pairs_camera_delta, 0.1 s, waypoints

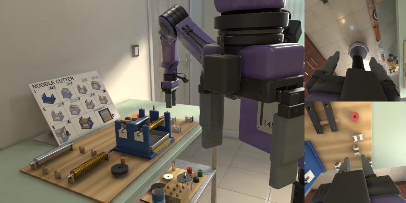R 93 14 1266, 4 97 25, 48 -23 85, 38. L 104 59 295, 4 96 26, -46 -21 86, 94. Base. Camera 456, -4 -96 -26

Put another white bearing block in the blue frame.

R: position x=+4 y=+16 z=+10 rotation rx=+0.5 ry=+2.2 rz=+0.6 | L: position x=+0 y=+1 z=-1 | base forward=+0 left=+0 turn_left=+0.0
